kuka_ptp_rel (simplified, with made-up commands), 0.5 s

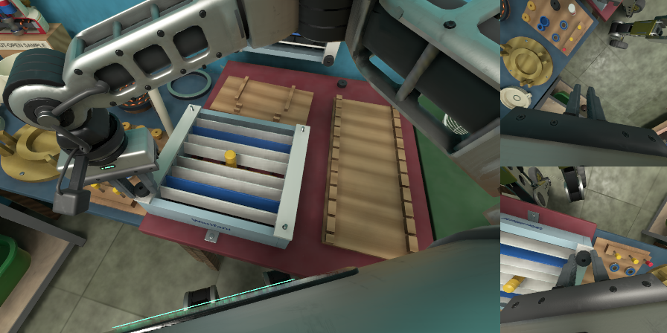R joints 97 -10 -103 88 -83 76 -85, 327 130 89, 0 0 -100, -3 100 0, 26. L joints 112 77 -84 115 -73 112 -49, 340 349 277, 0 0 -100, -100 0 0, 13. Torso joints 363. Base. Head -13 57. Camera 107 -16 442, 52 -12 -84, -23 -97 0

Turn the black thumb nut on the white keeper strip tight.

R: PTP_REL {A1 2.83, A2 -0.53, A3 -2.54, A4 0.25, A5 3.14, A6 -2.95, A7 58.35}
R: GRIP(0.0)
L: PTP_REL {A1 0.04, A2 -0.04, A3 0.02, A4 -0.01, A5 0.04, A6 0.05, A7 0.04}
